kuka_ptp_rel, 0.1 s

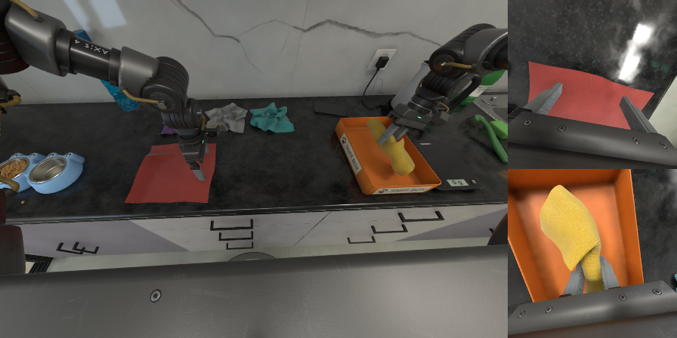R joints 116 47 -143 71 -70 47 -74, 510 -492 77, -20 28 -94, 0 96 29, 27. L joints 114 17 -126 114 -55 10 92, 474 151 42, 0 -1 -100, -100 1 0, 106. Torso joints 684. Base. Head -3 56. Camera 121 -4 518, 56 -3 -83, -5 -100 0

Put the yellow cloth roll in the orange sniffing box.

R: PTP_REL {A1 -1.19, A2 0.34, A3 0.72, A4 -0.44, A5 0.39, A6 0.07, A7 -0.64}
R: GRIP(22.5)
L: PTP_REL {A1 0.10, A2 0.07, A3 0.03, A4 0.12, A5 -0.02, A6 0.03, A7 0.04}
